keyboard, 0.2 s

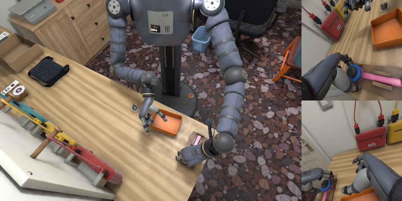R -59 731 319, 52 58 -63, -78 0 -63, 57, tips 15 -2 124, 15 96 126, 6 44 74, -10 40 66, -22 39 60. L 83 829 202, 0 100 0, 99 0 10, 67, tips 15 -6 124, 24 -88 125, 6 -88 125, -10 -40 66, -21 -39 60. Base. Camera 871, -10 84 53, 99 12 0

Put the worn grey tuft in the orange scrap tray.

L> a1 w1 e13
